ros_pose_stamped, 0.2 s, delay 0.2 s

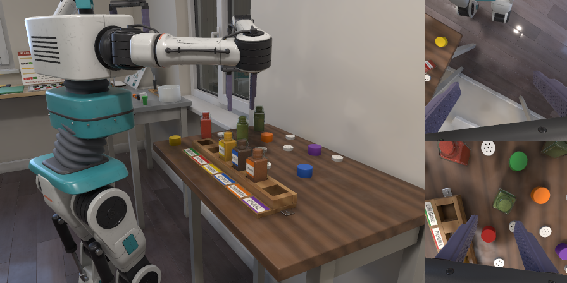R 417 -308 147, -1 0 -100, 78 -63 -1, 64. L 315 140 358, 0 0 -100, -30 95 0, 128. Base. Camera -468 -1007 412, 69 65 -33, 68 -73 -2
right_pose: {position: {x: 0.4170, y: -0.3076, z: 0.1468}, orientation: {x: -0.902, y: -0.431, z: 0.005, w: 0.002}}
right_gripper: {position: 0.0643}
left_pose: {position: {x: 0.3150, y: 0.1398, z: 0.3584}, orientation: {x: -0.152, y: 0.988, z: 0.000, w: 0.000}}
left_gripper: {position: 0.1280}
base: {forward: 0.0000, left: 0.0000, turn_left: 0.000}

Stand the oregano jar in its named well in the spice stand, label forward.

right_pose: {position: {x: 0.4452, y: -0.2941, z: 0.1373}, orientation: {x: -0.956, y: -0.293, z: 0.000, w: 0.002}}
left_pose: {position: {x: 0.3148, y: 0.1398, z: 0.3585}, orientation: {x: -0.152, y: 0.988, z: 0.000, w: 0.000}}
